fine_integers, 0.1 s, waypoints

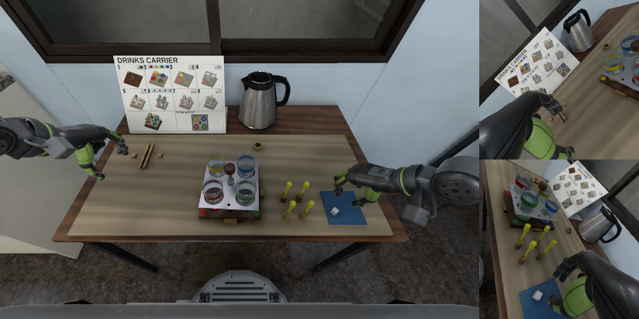R 336 -293 120, 0 0 -100, 76 65 0, 30, tips 15 24 124, 23 69 126, 6 70 126, -10 40 66, -21 40 59. L 381 315 215, 0 0 -100, -97 26 0, 64, tips 15 -7 125, 23 -86 126, 6 -87 126, -10 -40 66, -22 -39 59. Base. Head 0 52. Camera 95 0 585, 62 0 -78, 0 -100 0
33584,-29273,11985,13055,28574,65,3038,1473,2413,12422,2328,6948,12587,589,6955,12550,-986,4032,6585,-2106,3954,5895,38056,31536,21524,19116,-24918,30,6425,1475,-727,12455,2345,-8640,12553,631,-8663,12562,-991,-3991,6603,-2153,-3936,5937,0,0,0,-8,8999

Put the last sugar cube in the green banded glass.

33599,-29542,7238,13155,28528,34,2986,1488,2401,12422,2326,6954,12585,586,6962,12547,-990,4031,6533,-2080,3957,5906,38141,31569,21482,19115,-24918,21,6540,1486,-731,12457,2433,-8623,12554,626,-8710,12562,-993,-3996,6580,-2126,-3930,5876,-3,-7,-6,-127,8942
